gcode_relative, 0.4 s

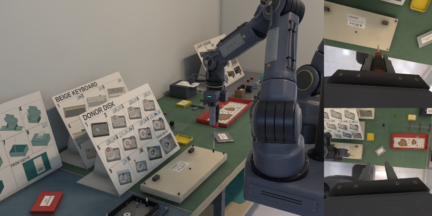R 326 -327 463, 39 5 -92, 15 -99 1, 38. L 368 -76 189, 0 1 -100, 11 -99 -1, 29. Base. Camera -235 1229 754, 50 -80 -34, -85 -53 -2

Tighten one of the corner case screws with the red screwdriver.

T1 G91 G1 X-0.3 Y-0.1 Z0.1
T2 G91 G1 X-14.2 Y-41.8 Z0.5 A-0.1 B0.1 C49.6 S0.0
